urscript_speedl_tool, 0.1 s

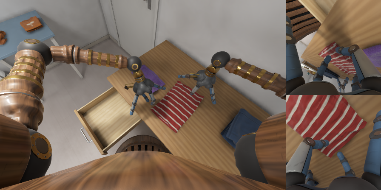R 366 747 414, -9 99 -7, 71 12 70, 47, tips 0 -33 179, 146 0 157, 0 33 179, -144 0 160. L 44 740 325, 32 86 -38, -56 50 66, 28, tips 0 24 179, 146 0 157, 0 -24 179, -140 0 163. Base. Head 0 63. Camera 1592, 0 89 45, 100 0 0

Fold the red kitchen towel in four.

speedl(in_tool([-0.098, -0.027, 0.098, -0.27, -0.02, -0.05]), a=5) # right
rq_move(194) # right
set_thumb([0.000, 0.000, 0.000]) # right
set_index([0.000, 0.000, 0.000]) # right
set_middle([0.000, 0.000, 0.000]) # right
set_ring([0.000, 0.000, 0.000]) # right
speedl(in_tool([0.000, 0.000, 0.000, 0.00, 0.00, 0.00]), a=5) # left
rq_move(219) # left
set_thumb([0.000, 0.000, 0.000]) # left
set_index([0.000, 0.000, 0.000]) # left
set_middle([0.000, 0.000, 0.000]) # left
set_ring([0.000, 0.000, 0.000]) # left
set_base([0.000, 0.000, 0.00])
set_head([0.00, 0.00])
